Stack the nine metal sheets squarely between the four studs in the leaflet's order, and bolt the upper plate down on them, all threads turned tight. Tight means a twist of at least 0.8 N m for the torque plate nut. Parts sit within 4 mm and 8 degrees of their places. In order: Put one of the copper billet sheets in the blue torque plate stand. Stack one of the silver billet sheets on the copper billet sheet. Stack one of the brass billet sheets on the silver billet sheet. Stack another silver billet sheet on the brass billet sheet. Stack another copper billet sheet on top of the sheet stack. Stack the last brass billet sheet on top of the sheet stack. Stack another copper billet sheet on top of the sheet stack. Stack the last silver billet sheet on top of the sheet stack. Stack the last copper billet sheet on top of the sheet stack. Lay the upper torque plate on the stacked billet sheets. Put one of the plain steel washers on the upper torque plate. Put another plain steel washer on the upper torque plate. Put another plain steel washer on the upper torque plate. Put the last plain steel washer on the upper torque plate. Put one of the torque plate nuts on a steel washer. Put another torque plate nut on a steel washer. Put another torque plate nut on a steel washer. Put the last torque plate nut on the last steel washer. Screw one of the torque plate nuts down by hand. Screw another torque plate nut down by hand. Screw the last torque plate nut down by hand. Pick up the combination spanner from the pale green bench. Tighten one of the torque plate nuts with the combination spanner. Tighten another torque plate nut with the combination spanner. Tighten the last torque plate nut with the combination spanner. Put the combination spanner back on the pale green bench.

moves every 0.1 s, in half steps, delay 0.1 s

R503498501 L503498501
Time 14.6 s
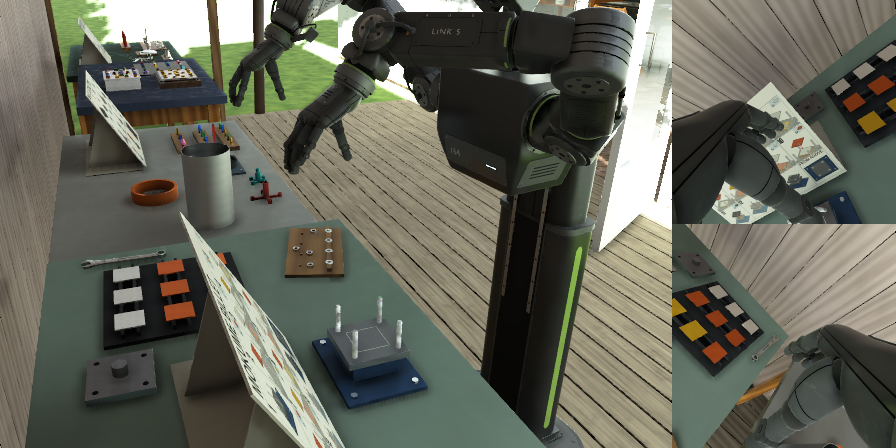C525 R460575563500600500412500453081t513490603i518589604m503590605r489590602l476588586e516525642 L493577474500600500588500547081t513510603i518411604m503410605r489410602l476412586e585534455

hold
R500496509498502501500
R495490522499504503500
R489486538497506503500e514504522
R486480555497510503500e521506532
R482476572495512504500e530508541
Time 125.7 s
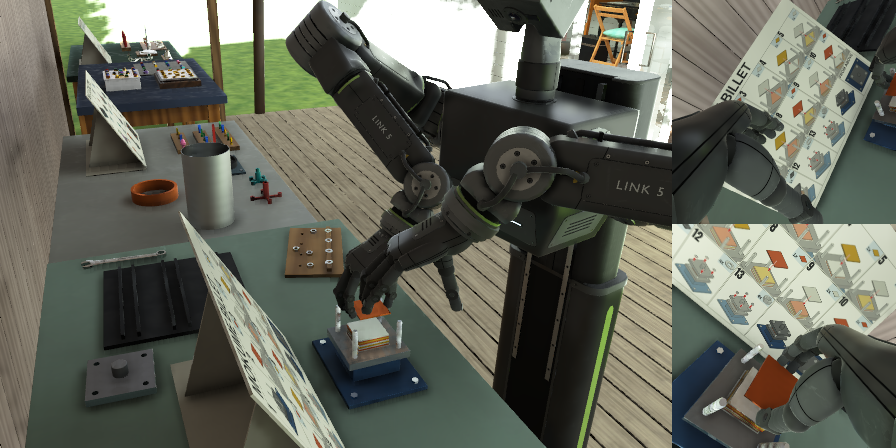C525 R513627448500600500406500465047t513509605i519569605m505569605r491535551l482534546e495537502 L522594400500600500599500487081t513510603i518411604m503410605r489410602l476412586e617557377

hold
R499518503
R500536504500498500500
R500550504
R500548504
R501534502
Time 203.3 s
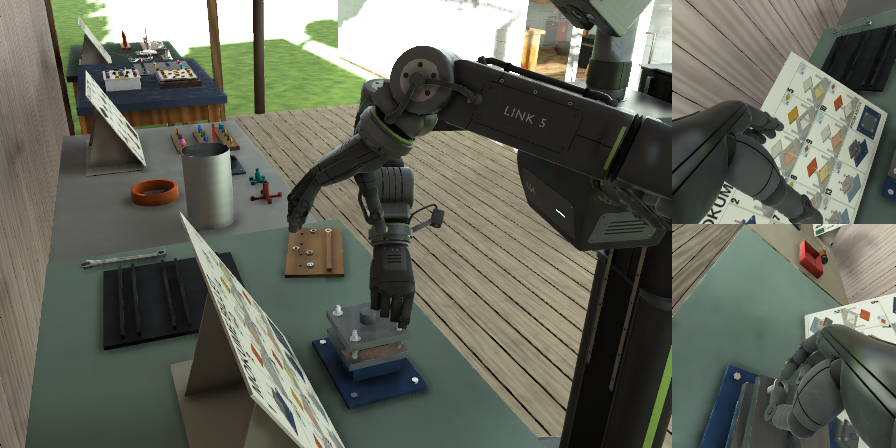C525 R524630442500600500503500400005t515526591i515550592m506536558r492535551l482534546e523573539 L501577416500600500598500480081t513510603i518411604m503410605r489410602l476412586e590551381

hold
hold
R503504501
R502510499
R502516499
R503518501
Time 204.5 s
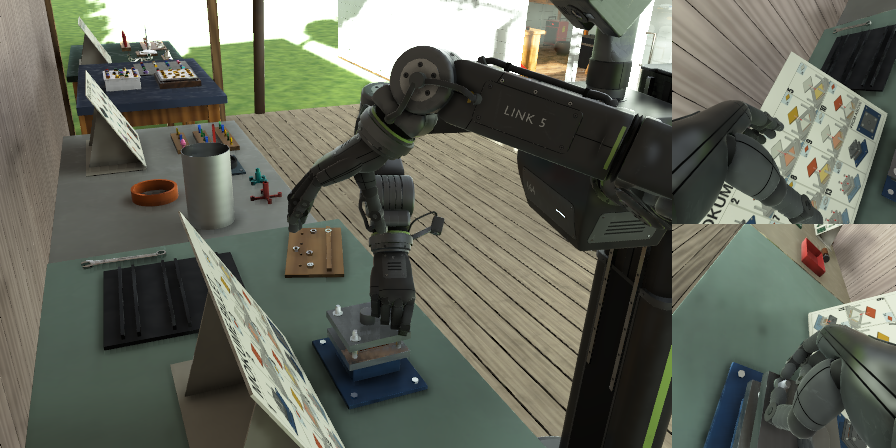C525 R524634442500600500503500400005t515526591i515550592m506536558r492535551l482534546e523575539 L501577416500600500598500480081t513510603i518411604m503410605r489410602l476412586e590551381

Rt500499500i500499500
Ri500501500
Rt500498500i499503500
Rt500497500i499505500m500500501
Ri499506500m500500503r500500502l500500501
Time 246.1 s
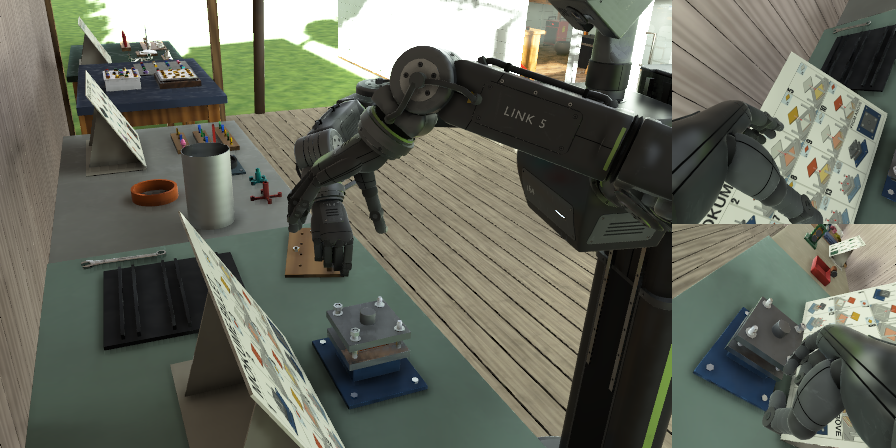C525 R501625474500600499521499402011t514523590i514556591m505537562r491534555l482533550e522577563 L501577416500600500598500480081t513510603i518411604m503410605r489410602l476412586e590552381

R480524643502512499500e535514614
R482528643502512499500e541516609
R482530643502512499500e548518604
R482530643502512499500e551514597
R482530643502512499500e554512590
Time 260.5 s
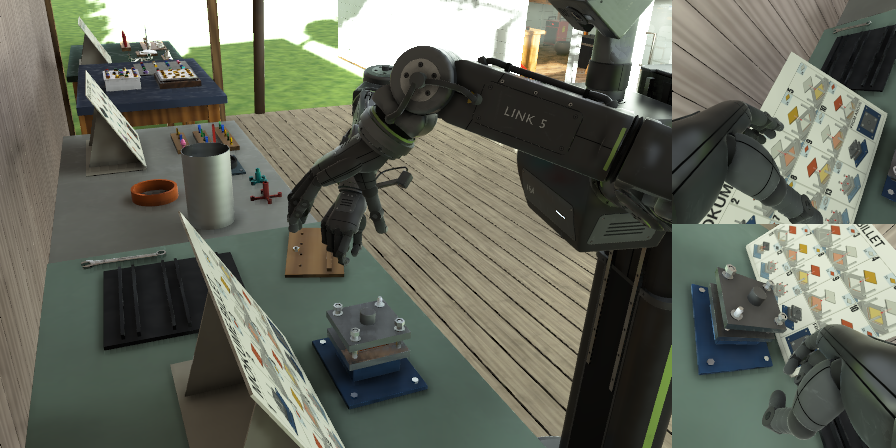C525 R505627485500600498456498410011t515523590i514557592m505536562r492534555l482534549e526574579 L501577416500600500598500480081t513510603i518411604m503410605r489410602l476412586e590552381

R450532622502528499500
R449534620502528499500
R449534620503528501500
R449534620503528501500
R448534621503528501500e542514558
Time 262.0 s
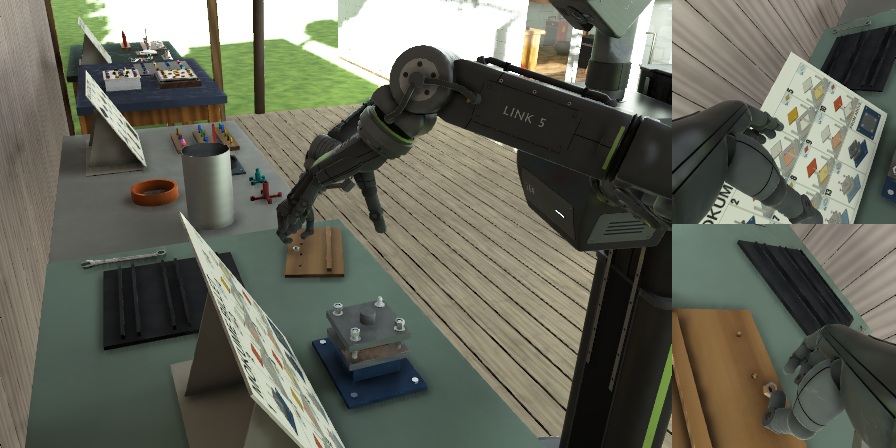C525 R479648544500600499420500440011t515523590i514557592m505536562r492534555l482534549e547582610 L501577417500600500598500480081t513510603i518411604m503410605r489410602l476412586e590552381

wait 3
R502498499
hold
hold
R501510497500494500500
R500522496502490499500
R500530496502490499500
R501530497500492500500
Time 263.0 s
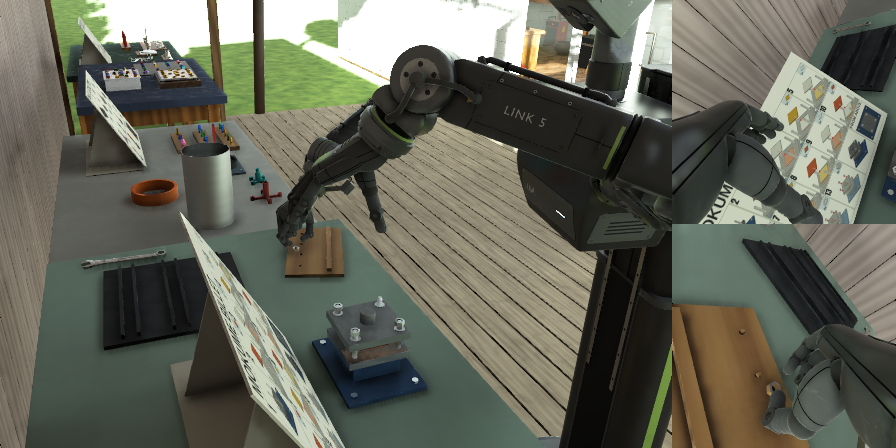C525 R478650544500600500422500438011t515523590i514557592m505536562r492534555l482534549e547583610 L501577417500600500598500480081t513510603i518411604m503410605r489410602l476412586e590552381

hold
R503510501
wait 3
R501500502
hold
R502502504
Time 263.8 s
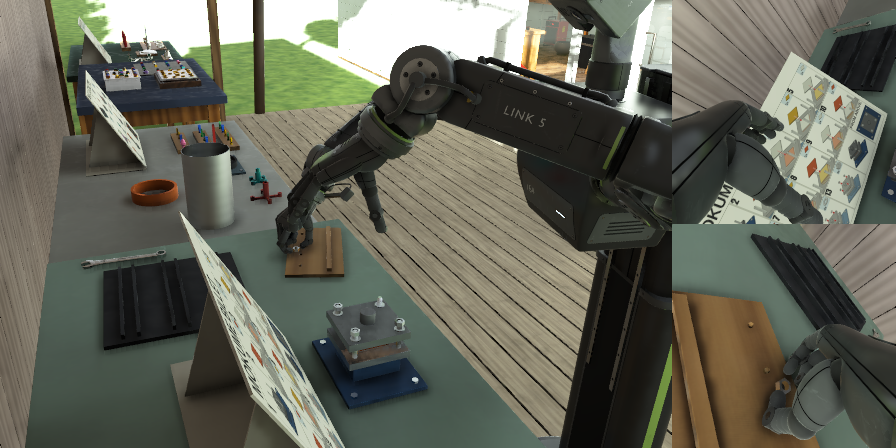C525 R478653543500600500423500436011t515523590i514557592m505536562r492534555l482534549e546584609 L501577417500600500598500480081t513510603i518411604m503410605r489410602l476412586e590552381

hold
R503502501
R502502499
Rt500505500i501495500l501499501
hold
R503502501
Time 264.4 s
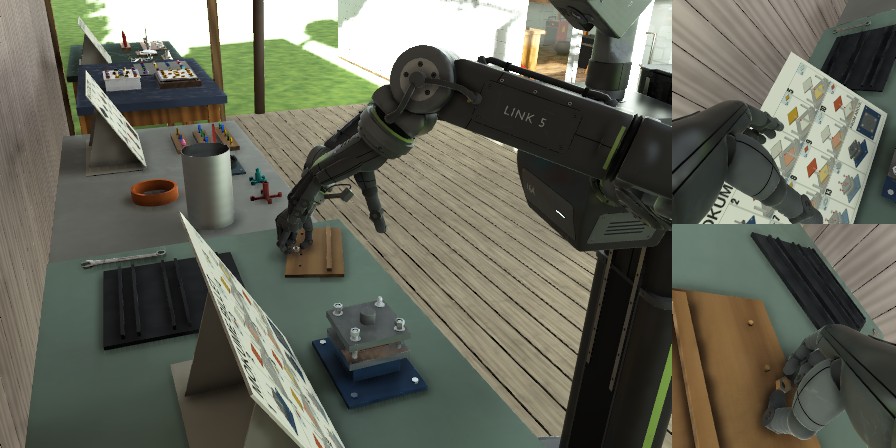C525 R478654544500600500423500436010t515524590i514556591m505536562r492534555l482533549e546585609 L501577417500600500598500480081t513510603i518411604m503410605r489410602l476412586e590552381

Ri500496500
Ri500496500
Rt500499501i500500501
Rt500499499i500499499l500500499
Rt500500499m500500498r500500498l500500498
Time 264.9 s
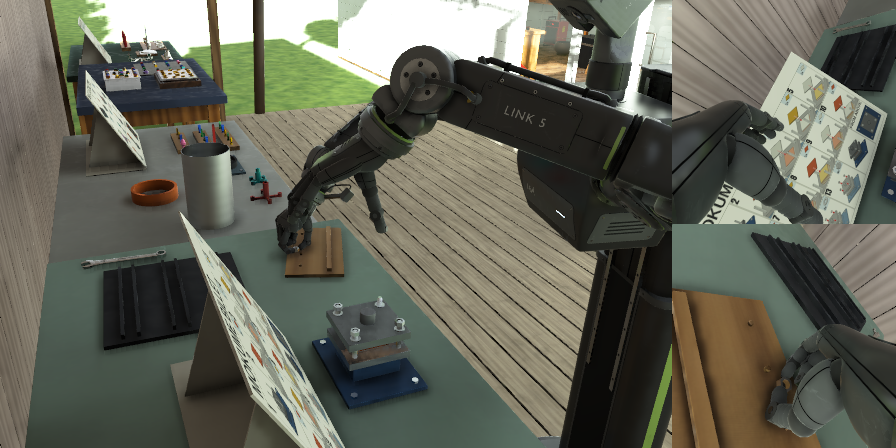C525 R478654544500600500423500436004t514527590i515551591m505536562r492534555l482533550e546585609 L501577417500600500598500480081t513510603i518411604m503410605r489410602l476412586e590552381

Rt500502499i500497499m500500497
Rr500500497l500500498
Rm500500497l500500498
Ri500498500r500500498
Rr500501498l500501499
Rl500501499
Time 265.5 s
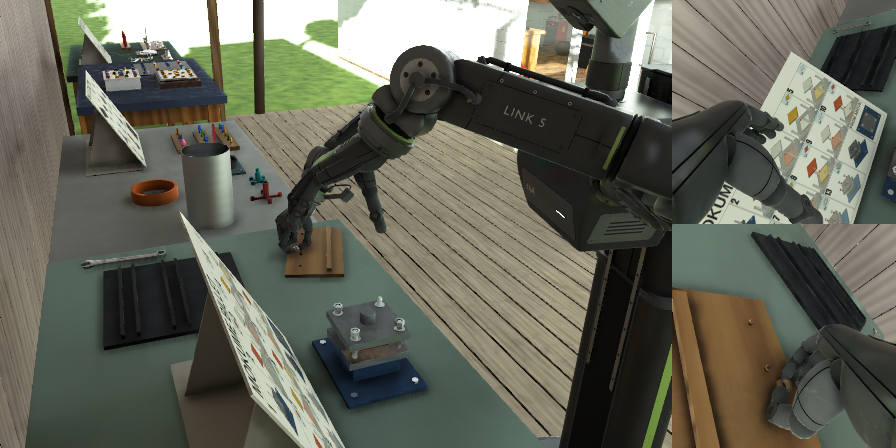C525 R478654544500600500423500436003t514527590i515550591m505536557r492534552l482533547e546585609 L501577417500600500598500480081t513510603i518411604m503410605r489410602l476412586e590552381

R503498501m500500499
R503490501
R502478499
R505462491
R512448477501502502500
R525444449500506500500
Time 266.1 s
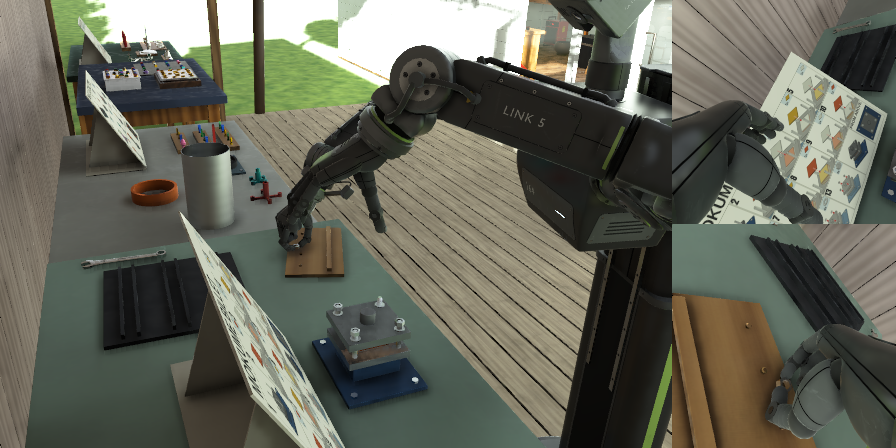C525 R478652543500600500423500436003t514527590i515550591m505536556r492535550l482534546e546584609 L501577417500600500598500480081t513510603i518411604m503410605r489410602l476412586e590552381

R539448418500510500500
R549454396500514500500
R555456385500514500500e458490456
R556458382500514500500e449484442
R556458382500514500500
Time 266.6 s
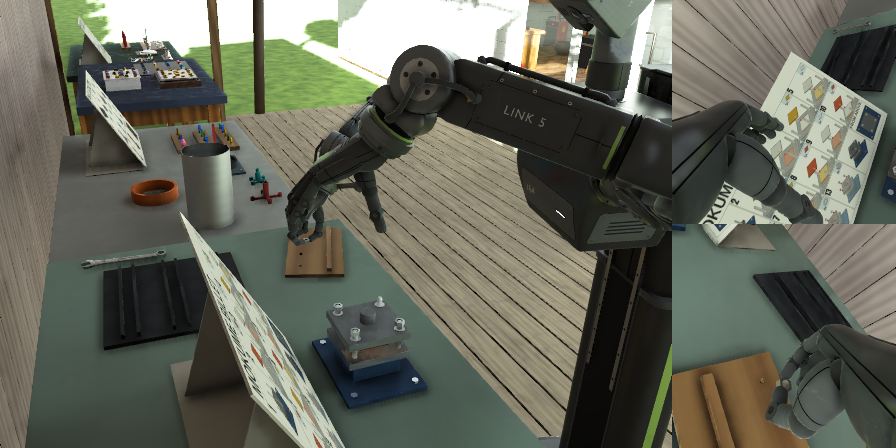C525 R486641528500600500419500441003t514527590i515550591m505536556r492535550l482534546e542581605 L501577417500600500598500480081t513510603i518411604m503410605r489410602l476412586e590552381

R556458382500514500500
R556460382500514500500
R556460382500514500500
R556460382498514501500e449480394
R559460383498514501500e455454382
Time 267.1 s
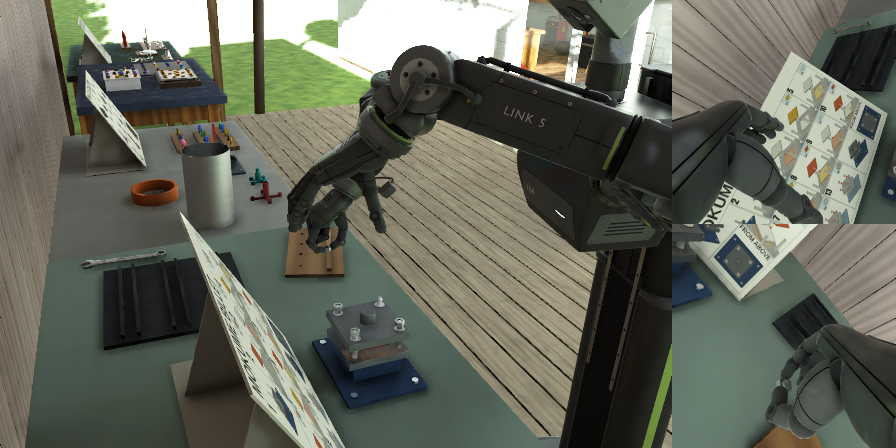C525 R497633503500600501413500450003t514527590i515550591m505536556r492535550l482534546e531579589 L501577417500600500598500480081t513510603i518411604m503410605r489410602l476412586e590552381

R559462383498514501500e464424369
R558466381500514500500e476408357
R558472381500514500500e491406350
R557482384500514500500e505418348
R555490389500514500500e515438355
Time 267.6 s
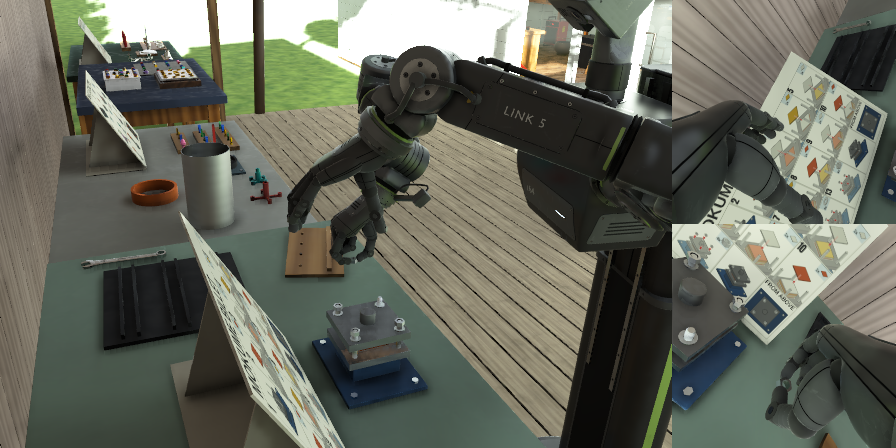C525 R508626478500600500409500459003t514527590i515550591m505536556r492535550l482534546e524565562 L501577416500600500598500480081t513510603i518411604m503410605r489410602l476412586e590552381

R546500408500512500500e517464380
R535504431e517480408
R520506462498504501500
R510502484
hold
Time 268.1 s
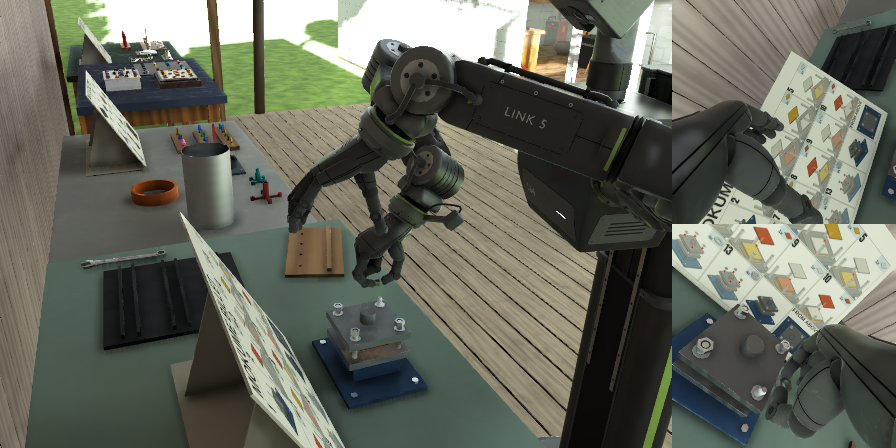C525 R517626460500600501406501466003t514527590i515550591m505536556r492535550l482534546e527556539 L501577416500600500598500480081t513510603i518411604m503410605r489410602l476412586e590552381

hold
hold
hold
hold
hold
R501500506
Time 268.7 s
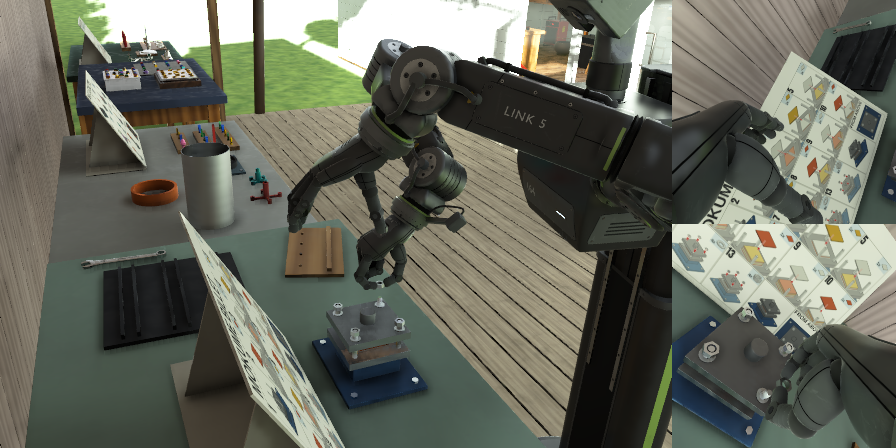C525 R517626459500600500406500466003t514527590i515550591m505536556r492535550l482534546e527556538 L501577416500600500598500480081t513510603i518411604m503410605r489410602l476412586e590552381

hold
hold
hold
hold
R503508501500502500500
R504516500
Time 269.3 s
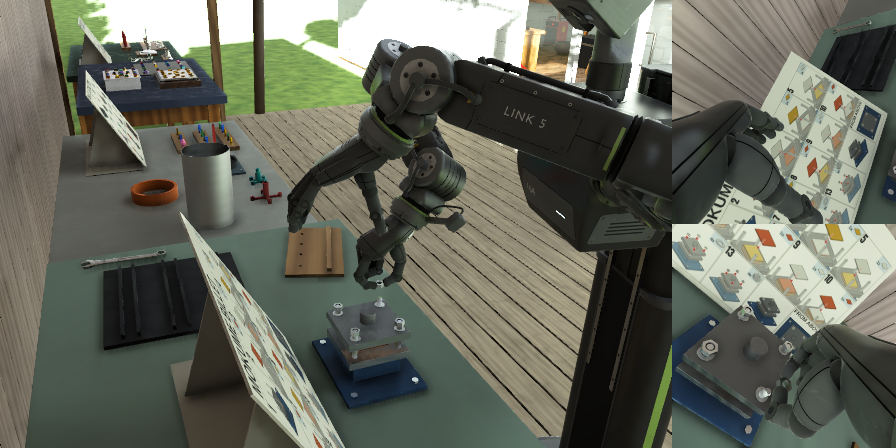C525 R517626460500600500406500466003t514527590i515550591m505536556r492535550l482534546e527556538 L501577416500600500598500480081t513510603i518411604m503410605r489410602l476412586e590552381

R504522500
R504524500500502500500
hold
hold
R502502504
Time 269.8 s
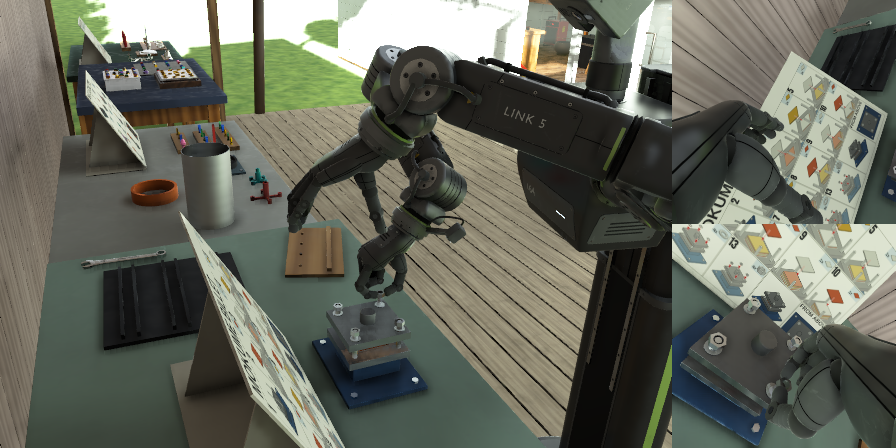C525 R518630459500600500405500468003t514527590i515550591m505536556r492535550l482534546e526558537 L501577416500600500598500480081t513510603i518411604m503410605r489410602l476412586e590552381

hold
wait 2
R501504502
R501510502t501503500i500497499
R501510502
R501506502
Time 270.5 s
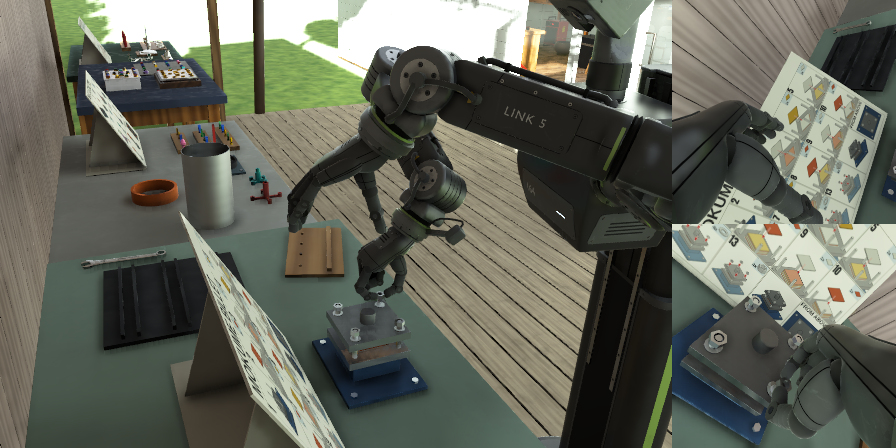C525 R517631459500600500405500468003t514527590i515550591m505536556r492535550l482534546e526559537 L501577416500600500598500480081t513510603i518411604m503410605r489410602l476412586e590552381

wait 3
Rt500501499i500498499
Rt500499500i500499500
Ri500501500
Rt500498500i500502500
Rt500498500i500503500
Rt500497500i500503500
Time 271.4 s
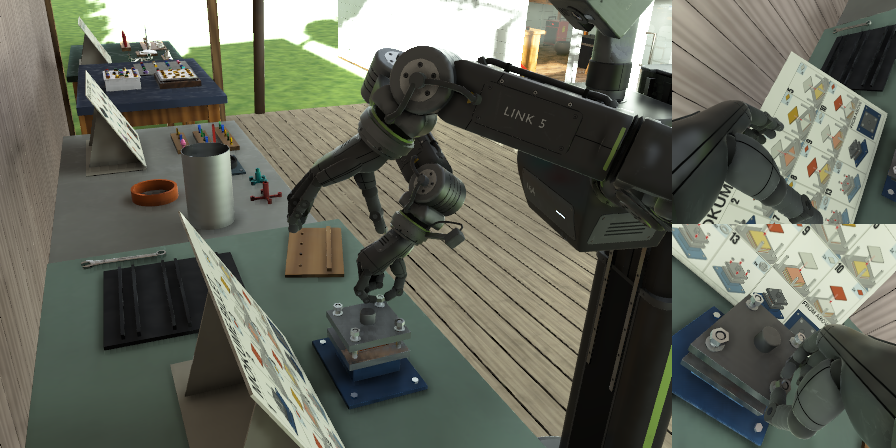C525 R517632459500600500405500468006t515525591i515551591m505536556r492535550l482534546e526560536 L501577416500600500598500480081t513510603i518411604m503410605r489410602l476412586e590552381

Rt500497500i499505500m500500502r500500501l500500501
Rm500500504r500499502
Rm500500504r500499503
Rm500500503l500500501
Rm500500502r500500502l500500501
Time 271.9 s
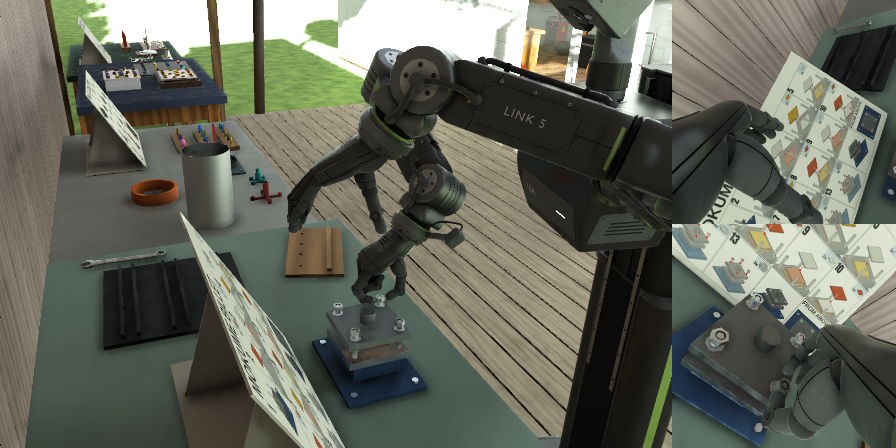C525 R517632459500600500405500468011t515522591i514556592m505536561r492534553l482534547e526560536 L501577416500600500598500480081t513510603i518411604m503410605r489410602l476412586e590552381

Rr500500502l500500501
Rm500500501l501499503
hold
Rl500500501
hold
R502496504
R502476504l500500501
R503452501e507470506
R503436501e511460506
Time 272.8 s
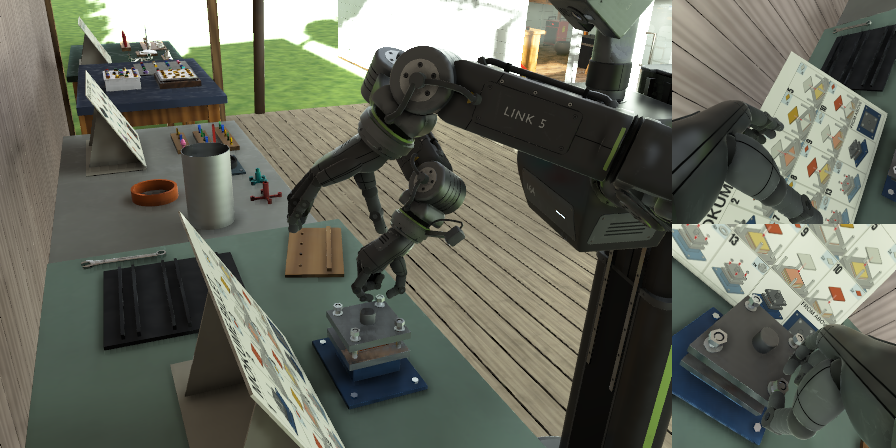C525 R517631459500600500405500468012t515522591i514556592m505536562r492534555l482533550e526559537 L501577416500600500598500480081t513510603i518411604m503410605r489410602l476412586e590552381

R503436501e515452504
R503456503e512464503
hold
R501492502
hold
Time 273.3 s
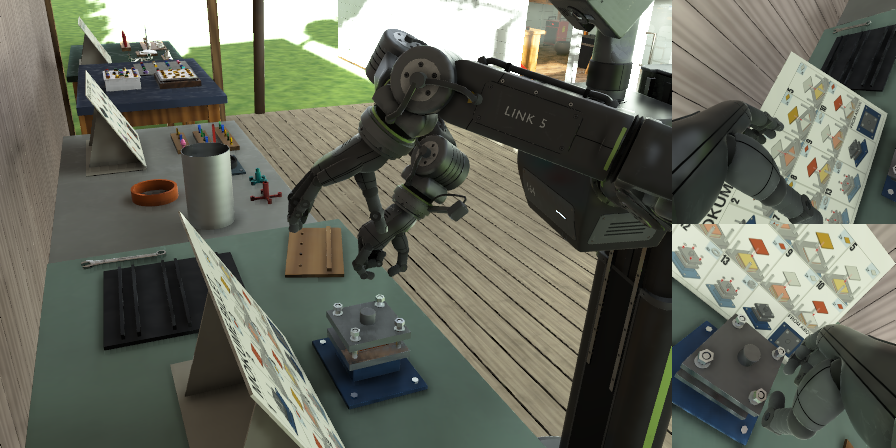C525 R518621459500600500405500468012t515522591i514556592m505536562r492534555l482533550e528551538 L501577416500600500598500480081t513510603i518411604m503410605r489410602l476412586e590552381

R501498502
hold
Rt500500501i500501502
Rt500495507i499507509
Rt500483513i498519513
Rt501474512i499526510
Rt498474505i500521503
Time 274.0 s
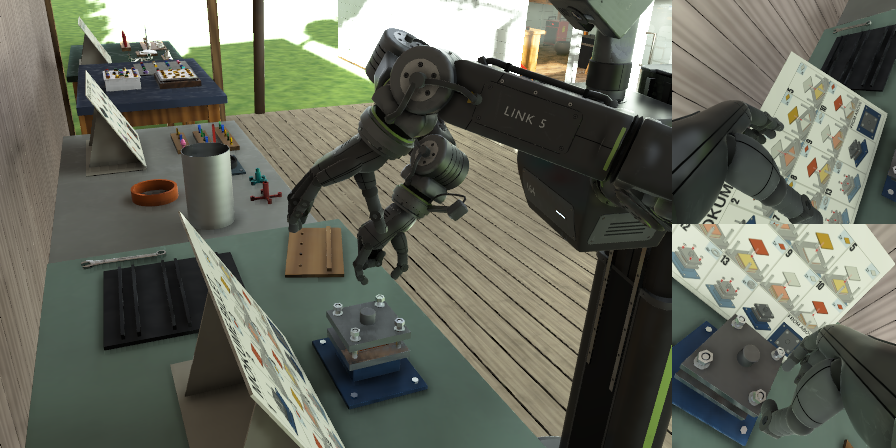C525 R517621459500600500405500468030t515511601i512571604m505536562r492534555l482533550e529551538 L501577416500600500598500480081t513510603i518411604m503410605r489410602l476412586e590552381

Ri501513498
Rt498492498
hold
hold
R502502504500496500500t500507501i500498500
R502506504500490500500t500513501i500492500
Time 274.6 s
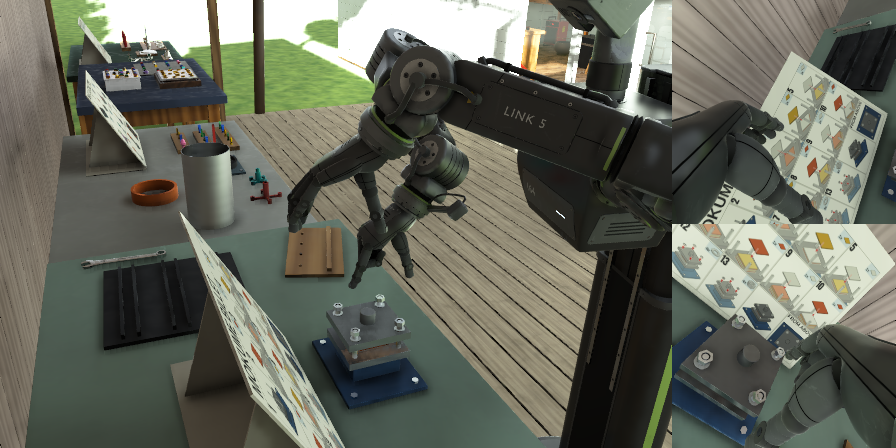C525 R517621459500600500405500468059t513489603i513586605m505536562r492534555l482533550e529551538 L501577416500600500598500480081t513510603i518411604m503410605r489410602l476412586e590552381

R502512504500482500500t500516501i500489500
R504516505500478500500t500513500
R504516505500478500500t500513500i500491499
R503516505498482501500t500514500i500488500
R502510504498488501500t500512500i500488500
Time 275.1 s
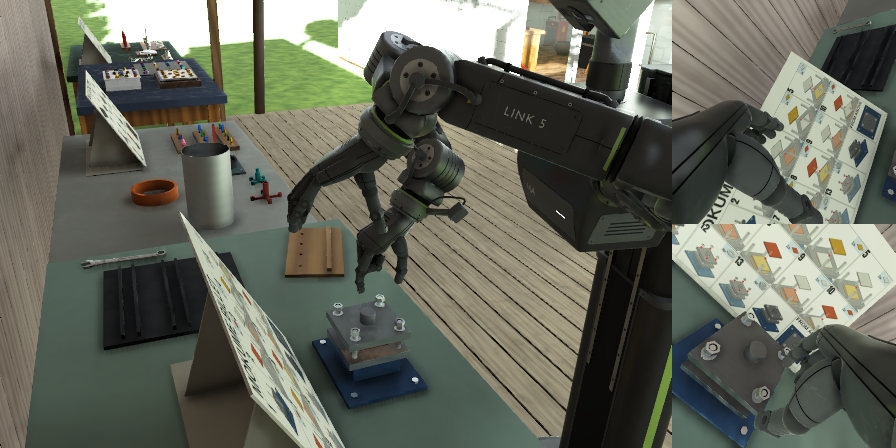C525 R518624459500600501410500457033t513509604i513572605m505536562r492534555l482533550e527553540 L501577416500600500598500480081t513510603i518411604m503410605r489410602l476412586e590552381

Rt500499500i500497500
Rt500503499i500496499m500500499r500500499l501500498
Rt500499500i500498500m500500501r500500501l501500500
Rt500503500i500496500r500500501
Rt500503500i500497500m500500501r500500501
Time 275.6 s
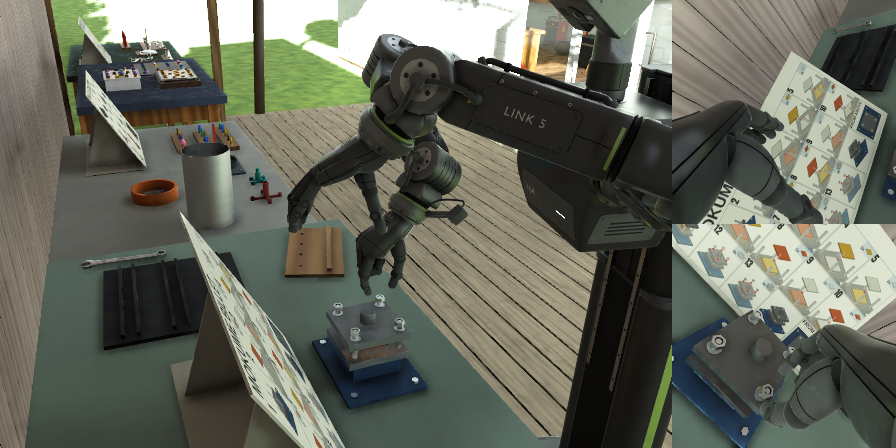C525 R518625460500600500412500452018t513518604i513561605m505536562r492533555l482533549e527554541 L501577416500600500598500480081t513510603i518411604m503410605r489410602l476412586e590552381

Rm500500499r500500499
Rt500505499i500496499m500500498r500500498l500500498
R501500502t500499500i500501500m500501500r499500500l500499500
R501510502t500503500i500497500m500500499r500500499l500500499
R501518502t499499501i499500501m500500501r500500501l500500501
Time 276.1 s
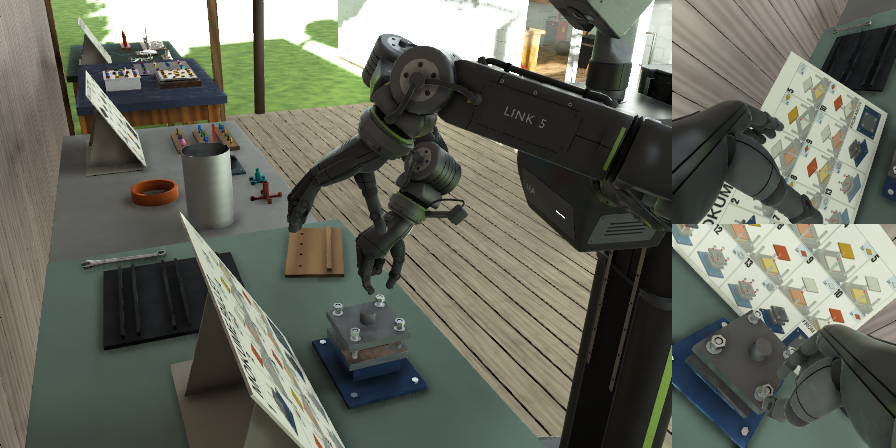C525 R518625460500600500412500453012t513522604i513557605m505536561r492533555l482533549e527554542 L501577416500600500598500480081t513510603i518411604m503410605r489410602l476412586e590552381

R502524504t500502500i500498500
R502522504t500505499i500496499m500500498r500501498l500500498
R503516503t500499500i500501500m500500501r500501500l500499500
R503508501500498500500r500500501l500500501
R503502501l500500501
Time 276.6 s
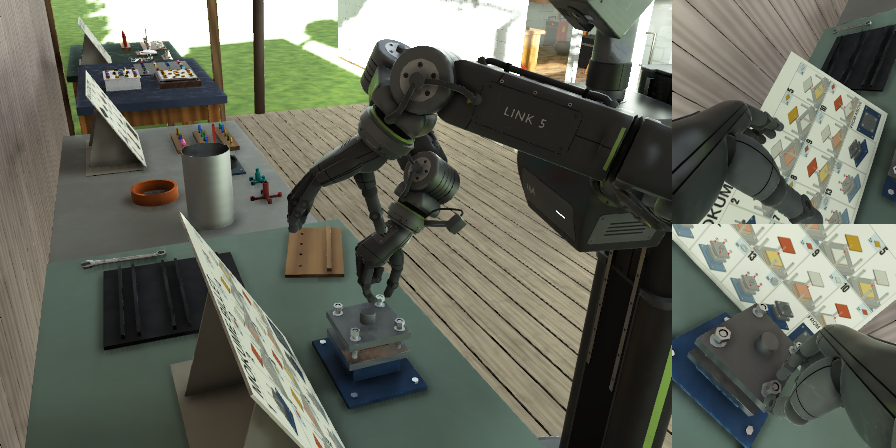C525 R517629460500600500412500453009t513524604i513555605m505536561r492534554l482533549e526557541 L501577416500600500598500480081t513510603i518411604m503410605r489410602l476412586e590552381

hold
hold
Rt500504500i500497500
Rt500505500i500495500
Rt500505500
Rt500504500i500495500
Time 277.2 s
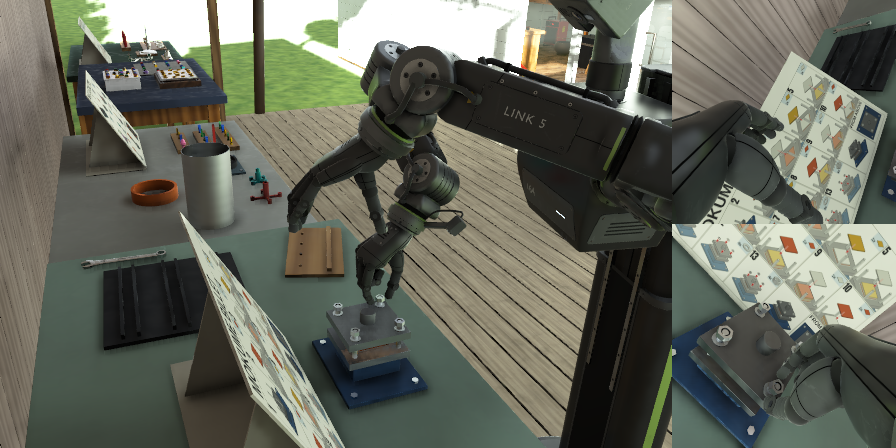C525 R518630460500600500412500452010t513524604i513556605m505536563r492534556l482533550e526557541 L501577416500600500598500480081t513510603i518411604m503410605r489410602l476412586e590552381

Rt500504500i500495500
Rt500504500i500495500
Rt500499500
Rt500504498i501495498m500500499r500500499
Rt500505498i501494498m500500498r500500498l500500498
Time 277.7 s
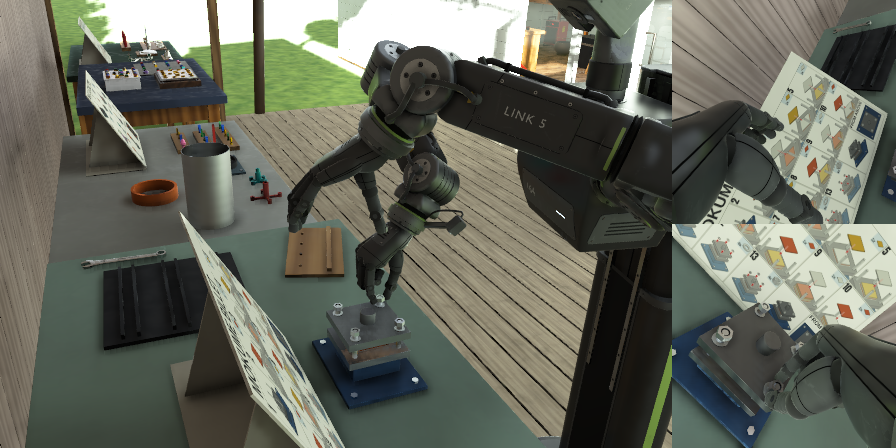C525 R517630460500600500412500452004t513527604i513550606m505536563r492534555l482533550e526557541 L501577416500600500598500480081t513510603i518411604m503410605r489410602l476412586e590552381

Rt500507498i501494498m500500497r500500497l501500498
Rm500500497l501500498
Rt500506499m500500497r500500498l501500498
Rr500501498
Rm500500498l500501499
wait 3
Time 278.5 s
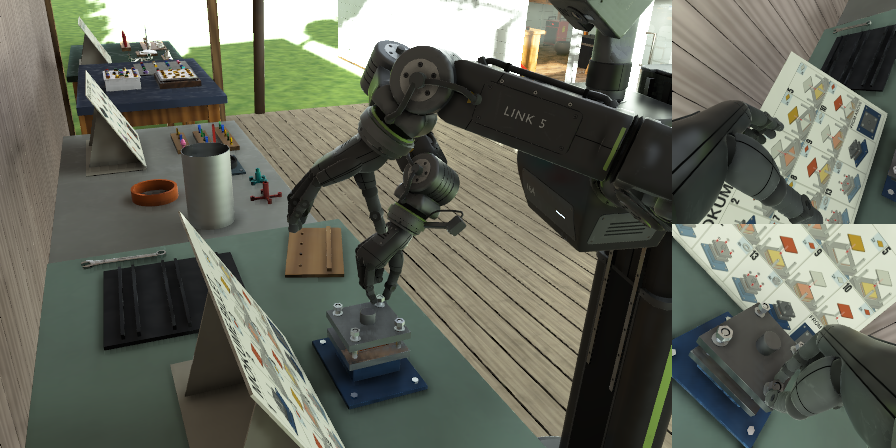C525 R518630460500600500412500452003t513528604i513550605m505536557r492534551l482534546e526557541 L501577416500600500598500480081t513510603i518411604m503410605r489410602l476412586e590552381

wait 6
Rt501505499i501496499m500500501r500500501
Rt500498500i500502500m500500502l500500501
Rt499495500i500505500r500500502l500500502
Rt496496500i503504500m500500502r500500502l500500502
Rt492499500i507501500m500500502r500500502l500500502
Rt490503500i510497500m500500502r500500502
Rt491505500i508495500m500500502r500500502l500500501
Rt497506500i504494500l500500501
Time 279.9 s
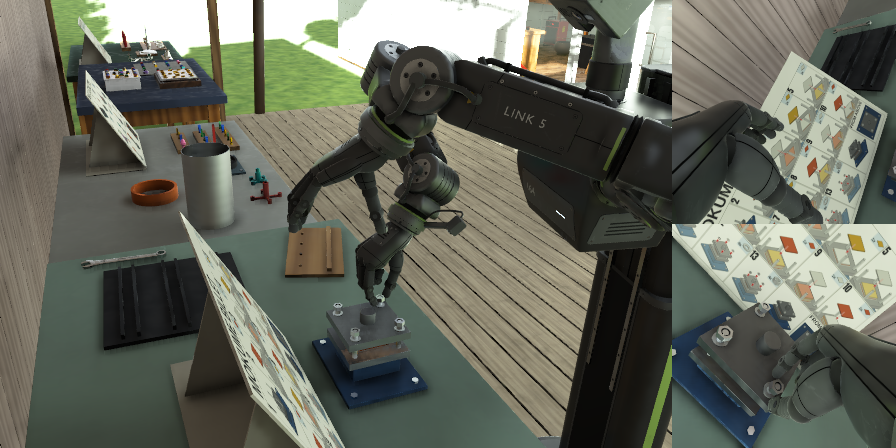C525 R518630460500600500412500452007t505525605i520553606m505536561r492534554l482534549e526557541 L501577416500600500598500480081t513510603i518411604m503410605r489410602l476412586e590552381

Rt502507500i498493499
Rt506508499i495492498m500501501r500500501l501500501
Rt507505500
Ri497496499
Rt506503499i498497499
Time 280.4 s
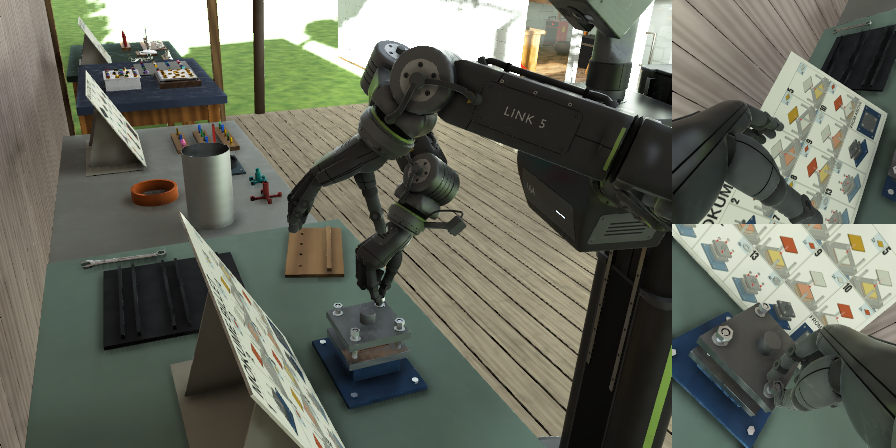C525 R518630460500600500412500452000t504532605i521546605m505537563r492534556l483534550e526557541 L501577416500600500598500480081t513510603i518411604m503410605r489410602l476412586e590552381

Rt506503499i497497499m500500501l500500501
Rt507503498i497497498
Ri496496498
Rt507504498i496496498
Rt507505498r500500501
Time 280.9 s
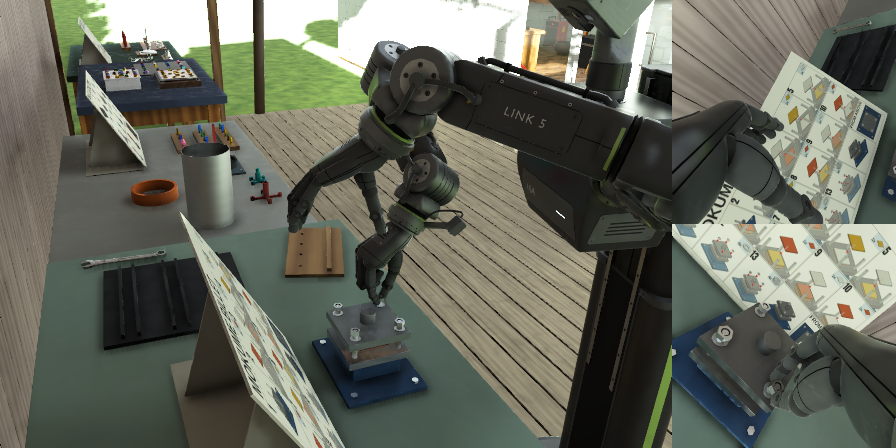C525 R517630460500600500412500452001t508530604i518549606m505537564r492534556l483534551e526557541 L501577416500600500598500480081t513510603i518411604m503410605r489410602l476412586e590552381

hold
Rt503500500i498501500
Rt502497500i498503500
Rt502495500i499505500
Rt500496500i501503500
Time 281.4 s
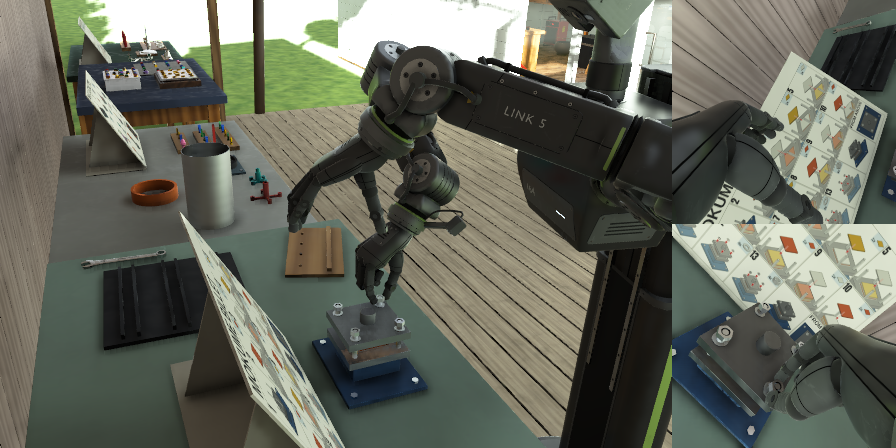C525 R518630460500600500412500452005t513527604i513551606m505537564r492534557l483534551e526557541 L501577416500600500598500480081t513510603i518411604m503410605r489410602l476412586e590552381

Rt494498500i505502500
Rt490502500i509498500
Rt489505500i510495500
Rt493506500i506494500
Rt500507500i501494499
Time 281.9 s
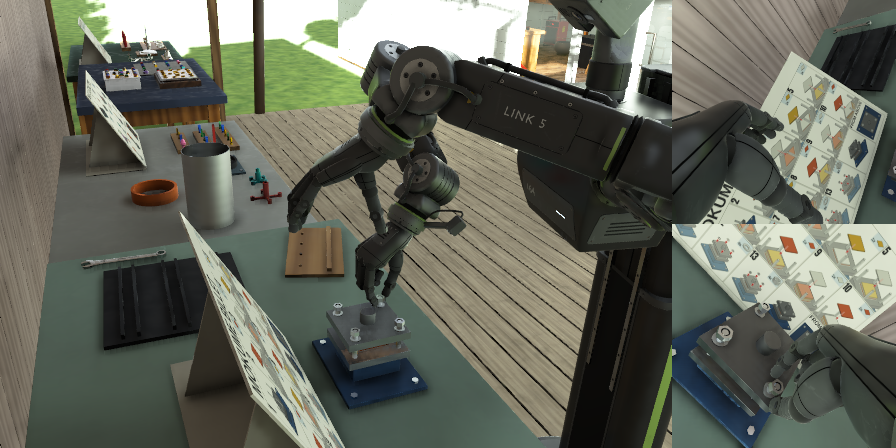C525 R518630460500600500412500452007t504525604i522552606m505537564r492534557l483534551e526557541 L501577416500600500598500480081t513510603i518411604m503410605r489410602l476412586e590552381

Rt505508499i497493498
Rt506508499i495493498
Rt506504500i497496499
Ri497496499
Ri497496499
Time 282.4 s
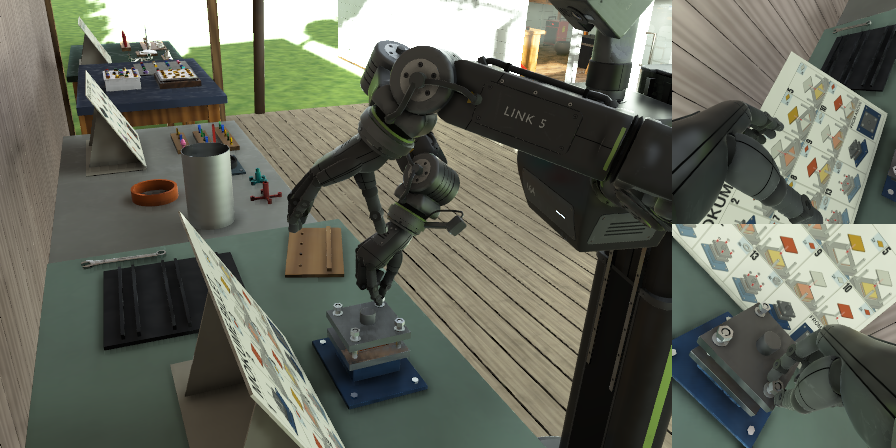C525 R518630460500600500412500452000t504532604i521547605m505537564r492534557l483534551e526557541 L501577416500600500598500480081t513510603i518411604m503410605r489410602l476412586e590552381

Rt506503499
Rt507503498i496496498
Rt508504498i496496498
Ri496495498
Rt506506498
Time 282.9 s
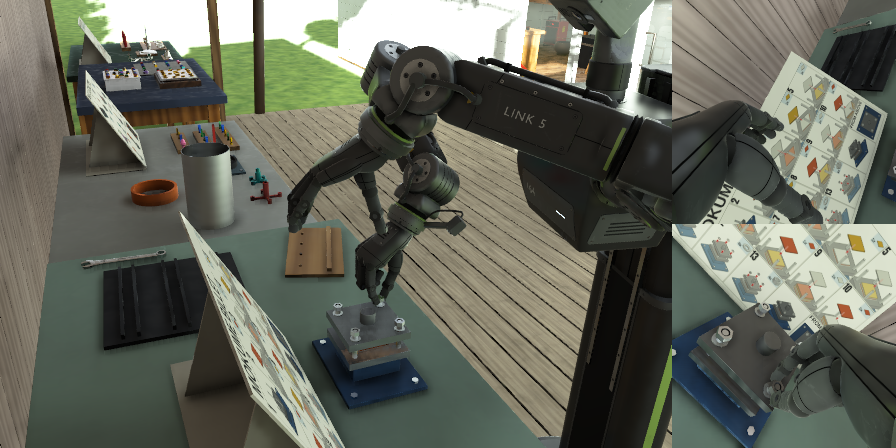C525 R517630459500600500412500452002t509529605i516549606m505537564r492534557l483534551e526557541 L501577416500600500598500480081t513510603i518411604m503410605r489410602l476412586e590552381

Rt505506498
Rt503504499i500496499
Rt502499499i500501499
Rt501495500i499505500
hold
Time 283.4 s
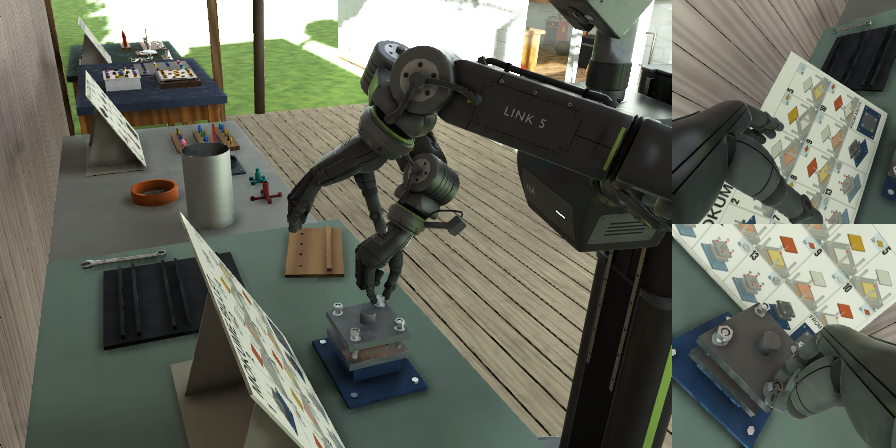C525 R517630460500600500412500452004t513528604i513550606m505537564r492534557l483534551e526557541 L501577416500600500598500480081t513510603i518411604m503410605r489410602l476412586e590552381

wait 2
Rt499499500i500501500
Rt500501500i500500499
Rt499500500
Ri500501500m500499499r500500498l500499499
hold
Rt500504500i500497500
Rt500505500i500495500
